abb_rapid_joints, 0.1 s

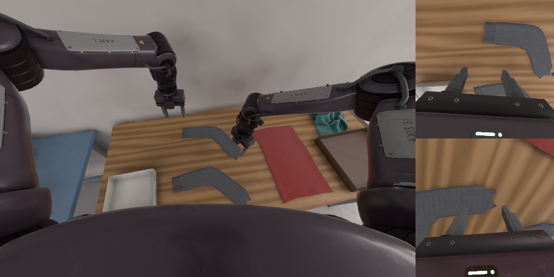R joints 96 29 -128 93 -55 3 29, 480 -161 88, 0 0 -100, -82 -58 0, 66. L joints 112 22 -124 82 -67 23 150, 559 150 241, -1 0 -100, 4 -100 0, 65. Torso joints 859. Base. Head 0 57. Camera 127 0 716, 54 0 -84, 0 -100 0
T_ROB_R: MoveAbsJ [96.0,28.7,-127.6,93.3,-55.1,3.0,28.5], vmax, fine, tool0;
T_ROB_R: g_MoveTo 65.9;
T_ROB_L: MoveAbsJ [111.9,22.4,-124.4,82.2,-67.4,23.3,150.3], vmax, fine, tool0;
T_ROB_L: g_MoveTo 65.5;
Set_torso [858.9];
Set_base [0.0,0.0,0.0];
Set_head [0.1,57.3];

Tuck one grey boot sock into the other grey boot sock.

T_ROB_R: MoveAbsJ [95.3,28.5,-127.5,92.7,-54.9,2.9,28.2], vmax, fine, tool0;
T_ROB_R: g_MoveTo 57.9;
T_ROB_L: MoveAbsJ [103.5,19.2,-123.1,73.7,-65.7,19.6,147.6], vmax, fine, tool0;
T_ROB_L: g_MoveTo 57.5;
Set_base [0.1,0.1,0.0];
